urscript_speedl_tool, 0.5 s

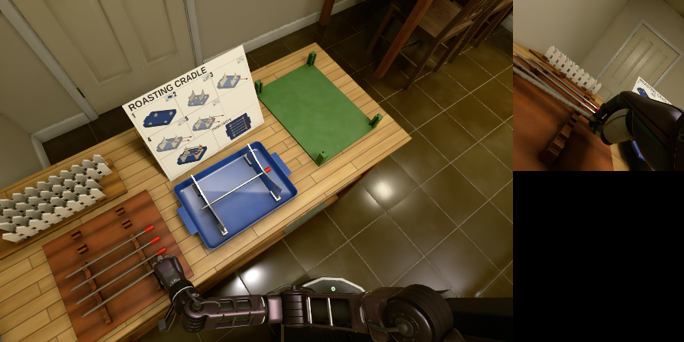R -226 870 89, -37 86 36, -49 -51 71, 0, tips 13 41 101, 20 43 104, 4 40 102, -8 34 53, -17 33 47. Base. Camera 1695, 6 91 42, 100 -6 0

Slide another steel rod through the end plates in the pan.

speedl(in_tool([-0.133, 0.087, -0.124, -0.07, 0.02, 0.03]), a=5)
rq_move(255)
set_thumb([0.004, 0.021, -0.017])
set_index([-0.004, -0.011, -0.006])
set_middle([-0.001, -0.010, -0.007])
set_ring([0.000, 0.000, -0.007])
set_little([-0.001, -0.001, -0.005])
set_base([0.000, 0.000, 0.000])
